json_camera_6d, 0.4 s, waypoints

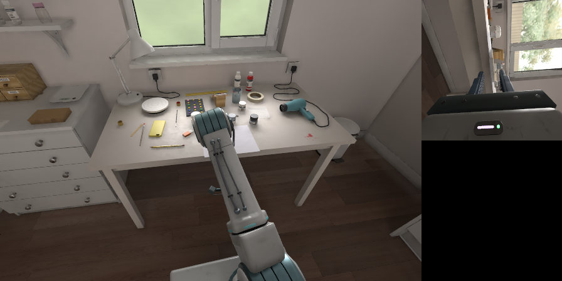R 69 103 876, -14 -66 73, 0 -74 -67, 34. Base. Head -11 42. Camera 1421, 0 -74 -67
{"arm": {"position": [0.069, 0.103, 0.876], "rotation": [-0.989, 0.099, -0.106, -0.003, -0.742, -0.670], "gripper": 0.034}, "base": [0.000, 0.000, 0.000], "head": [-0.197, 0.740]}

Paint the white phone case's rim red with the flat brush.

{"arm": {"position": [0.049, 0.089, 0.862], "rotation": [-0.979, 0.203, -0.010, -0.161, -0.803, -0.574], "gripper": 0.027}, "base": [0.000, 0.000, 0.000], "head": [-0.197, 0.740]}
